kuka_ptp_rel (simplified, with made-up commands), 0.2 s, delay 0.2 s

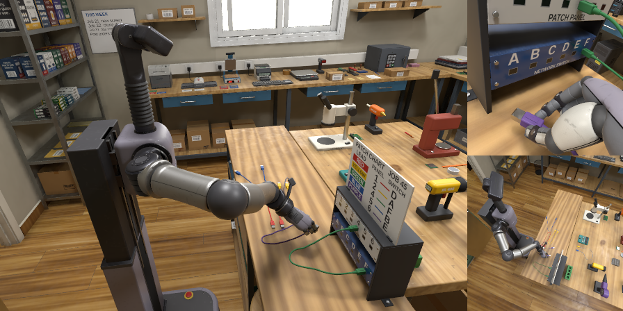R joints 102 46 52 111 35 70 -18, 562 -174 62, 50 25 -83, 44 -90 0, 3, tips 13 29 104, 13 50 105, 5 38 53, -8 36 47. Torso joints 827. Base. Camera 251 -867 737, 8 88 -47, 99 -11 -4

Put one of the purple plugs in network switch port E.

PTP_REL {A1 0.89, A2 0.95, A3 -0.12, A4 -4.45, A5 3.39, A6 1.67, A7 -0.08}
GRIP(0.0)
